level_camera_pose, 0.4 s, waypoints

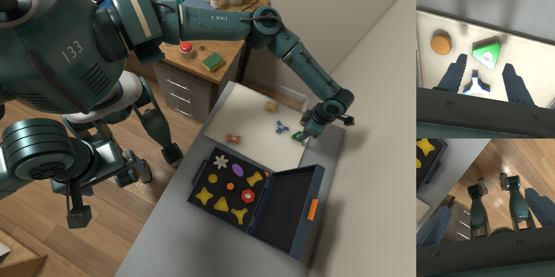R -206 438 77, 0 100 0, -88 0 -47, 110. L 377 675 299, 0 100 0, -48 0 -88, 54. Base. Camera 731, 1 93 37, 100 -1 0
R449610269500600500412500453110 L594669325500600500452500412054 B500500500

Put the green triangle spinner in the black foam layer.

R449609269 L595677325500600500452500412054
